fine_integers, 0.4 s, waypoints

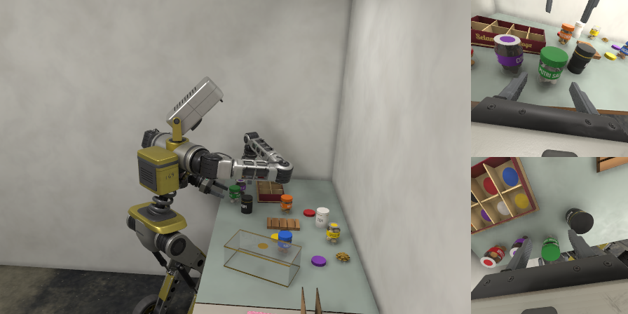R 375 -136 143, 1 0 -100, -78 -63 -1, 72. L 305 -21 50, 55 -76 -34, -81 -58 0, 84. Base. Camera -955 -1383 938, 66 67 -35, 72 -70 2
37508,-13643,14291,-28303,13499,-97,7198,30509,-2090,4978,19704,-10167,13787,8376,0,0,0

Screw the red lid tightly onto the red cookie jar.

44475,-27089,14651,-30083,9194,-139,7198,30424,-1914,5017,19687,-10174,13796,8376,1,0,-3
